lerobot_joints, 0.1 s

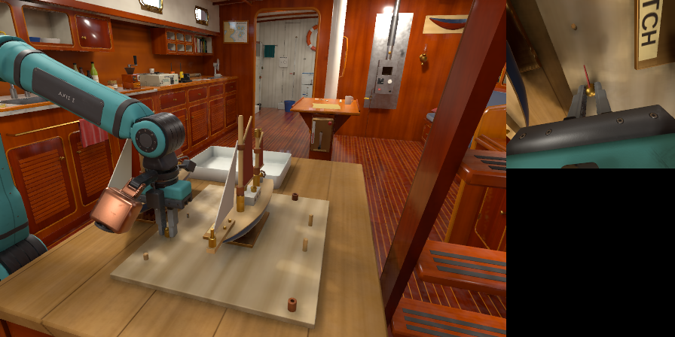R joints 5 -3 115 0 68 91, 599 -50 851, 0 0 -100, 99 -10 0, 16. Base. Camera 895 -596 1224, -17 92 -35, 98 18 2
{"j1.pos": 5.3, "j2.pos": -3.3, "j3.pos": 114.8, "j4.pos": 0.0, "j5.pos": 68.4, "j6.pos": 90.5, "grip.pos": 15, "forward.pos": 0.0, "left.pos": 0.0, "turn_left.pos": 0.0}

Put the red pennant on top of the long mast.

{"j1.pos": 5.2, "j2.pos": -4.3, "j3.pos": 110.7, "j4.pos": 0.0, "j5.pos": 73.6, "j6.pos": 90.6, "grip.pos": 10, "forward.pos": -0.1, "left.pos": -0.1, "turn_left.pos": 0.0}
